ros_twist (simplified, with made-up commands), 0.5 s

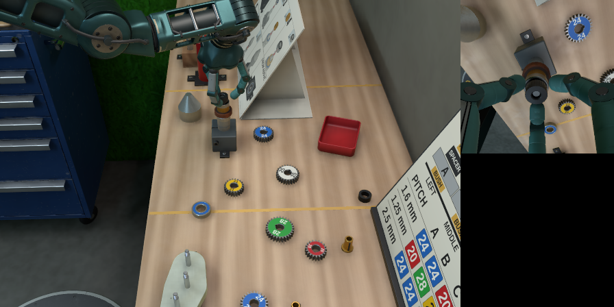R 603 35 150, 1 0 -100, 18 -98 0, 32, tips 0 -24 152, 21 12 152, -21 12 153. Base. Camera 204 -832 858, 31 66 -68, 89 -45 -3

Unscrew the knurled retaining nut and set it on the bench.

twist: {linear: {x: 0.000, y: 0.001, z: -0.001}, angular: {x: 0.02, y: 0.01, z: -1.64}}
gripper: {position: 0.032}
thumb: {thumb_x: 0.000, thumb_y: 0.000, thumb_z: 0.000}
index: {index_x: 0.000, index_y: 0.000, index_z: 0.000}
middle: {middle_x: 0.000, middle_y: 0.000, middle_z: 0.000}
cmd_vel: {linear: {x: 0.000, y: 0.000}, angular: {z: 0.000}}
